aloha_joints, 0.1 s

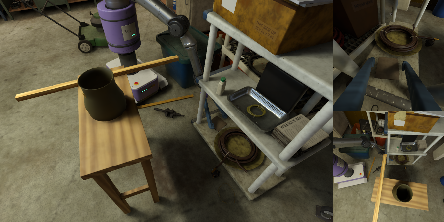R joints -21 111 47 43 -22 -23, 963 248 83, 65 -2 -76, -3 -100 0, 148. Torso joints 10. Camera 1433 -682 1351, -52 40 -76, 65 76 -4
[-0.368, 1.938, 0.828, 0.745, -0.385, -0.395, 0.78, 0.010]

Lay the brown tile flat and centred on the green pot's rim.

[-0.368, 1.957, 0.797, 0.766, -0.376, -0.418, 0.78, 0.010]
